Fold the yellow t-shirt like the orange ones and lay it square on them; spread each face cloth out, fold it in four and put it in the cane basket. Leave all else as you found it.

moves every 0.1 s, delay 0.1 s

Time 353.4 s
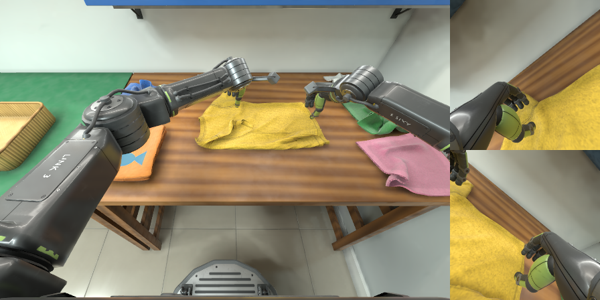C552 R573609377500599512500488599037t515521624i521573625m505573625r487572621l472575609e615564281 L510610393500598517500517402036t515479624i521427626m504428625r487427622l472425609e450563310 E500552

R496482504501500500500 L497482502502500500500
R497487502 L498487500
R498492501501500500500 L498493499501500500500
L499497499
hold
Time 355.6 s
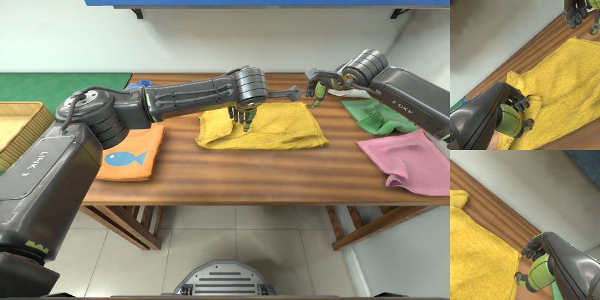C552 R572602380500599514500486599037t515521624i521573625m505573625r487572621l472575609e613562284 L515608355500600498501498400022t515472625i521435625m504435625r487434622l472432609e440561311 E500552

L489514500
L490510501
L493505500
hold
hold
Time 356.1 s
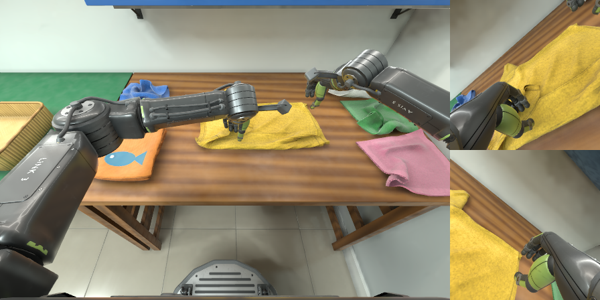C552 R572602380500599514500486599037t515521624i521573625m505573625r487572621l472575609e613562284 L511615353500600497501497400022t515472625i521435625m504435625r487434622l472432609e436566310 E500552

hold
L496499502
L492499505
L488499509
L485499511
L484500512
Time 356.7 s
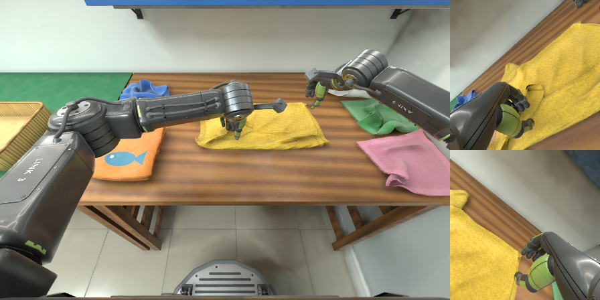C552 R572602380500599514500486599037t515521624i521573625m505573625r487572621l472575609e613562284 L508615356500600497501497400022t515472625i521435625m504435625r487434622l472432609e434566310 E500552

L484500512
L485499512
L484499511
L483499512e491496499
L482499513
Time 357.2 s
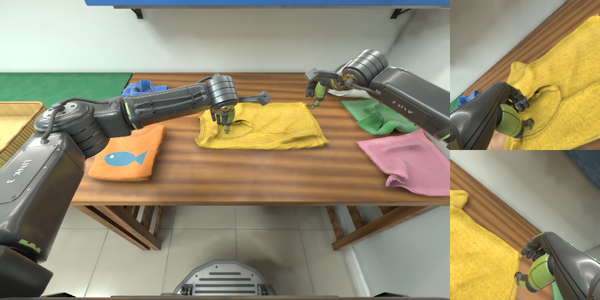C552 R572602380500599514500486599037t515521624i521573625m505573625r487572621l472575609e613562284 L500615363500600497501497400022t515472625i521435625m504435625r487434622l472432609e429566309 E500552

L482499513
L483499512
L484499512
L485499512
L488498511
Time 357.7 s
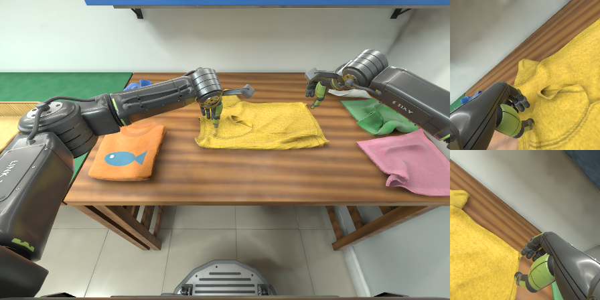C552 R572602380500599514500486599037t515521624i521573625m505573625r487572621l472575609e613562284 L491616370500600497501497400022t515472625i521435625m504435625r487434622l472432609e424564308 E500552

L490496509
L492491508
L494485507
L495482506
L496482505
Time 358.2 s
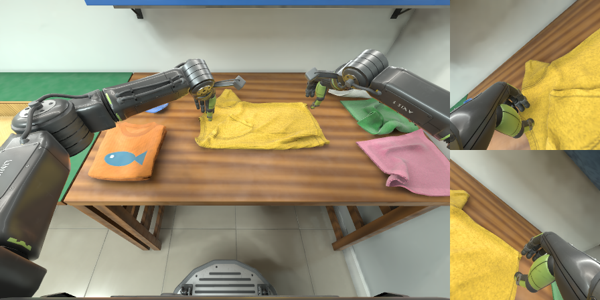C552 R572602380500599514500486599037t515521624i521573625m505573625r487572621l472575609e613562284 L487612375500600497501497400022t515472625i521435625m504435625r487434622l472432609e423563308 E500552

L498485503
L499489501
L499494500
hold
hold
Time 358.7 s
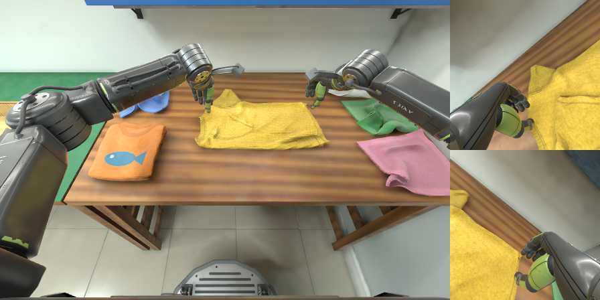C552 R572602380500599514500486599037t515521624i521573625m505573625r487572621l472575609e613562284 L486606377500600497501497400022t515472625i521435625m504435625r487434622l472432609e423560308 E500552

hold
B503500500
B514498500
B527497500
L499502503499500500500 B538496500
